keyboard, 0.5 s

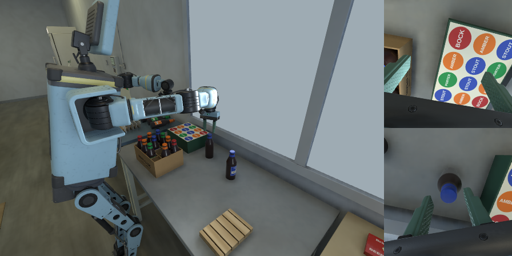R 92 486 1010, -4 99 -10, -89 1 46, 47. L -170 452 1228, 2 100 0, 79 -1 61, 110. Base. Camera 1444, -1 42 91, 100 3 0

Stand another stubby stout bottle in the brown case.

R> d1 f13 w1
